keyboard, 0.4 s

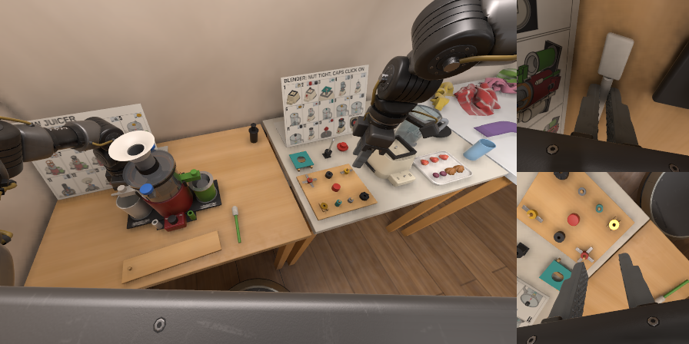R 267 378 331, 0 100 0, -31 0 -95, 35. L -528 654 399, -24 97 -8, 30 0 -95, 9. Base. Head 1 53. Camera 670, 0 80 60, 100 0 0

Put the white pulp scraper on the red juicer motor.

L> r16 x9
